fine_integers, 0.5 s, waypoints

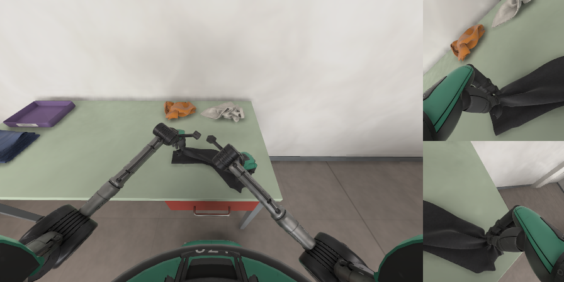R 407 -118 861, 1 1 -100, 58 -81 0, 0, tips 14 43 125, 22 52 126, 3 51 125, -13 47 122, -28 49 109. L 531 140 857, -1 0 -100, -100 -2 1, 0, tips 15 -41 125, 22 -54 127, 4 -50 125, -13 -47 122, -27 -49 109. Base. Head 0 46. Camera 100 0 1389, 66 0 -75, 0 -100 0
40707,-11752,86124,-29883,-9573,-115,0,1408,4326,12489,2200,5160,12608,306,5078,12523,-1281,4728,12158,-2796,4932,10941,53133,14045,85697,22448,-21894,-141,0,1541,-4110,12457,2213,-5386,12671,442,-4951,12495,-1261,-4675,12154,-2747,-4902,10908,0,0,0,-11,7993

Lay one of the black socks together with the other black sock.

40377,-11442,85471,-29824,-9693,-131,0,2118,8833,9695,1789,2455,11175,499,3819,11802,-1279,4800,12156,-2780,5005,10939,52901,14403,85043,22487,-21847,-144,0,2199,-8464,9777,1782,-2477,11178,494,-3891,11892,-1261,-4674,12157,-2740,-4979,10906,17,-20,1,1,7994
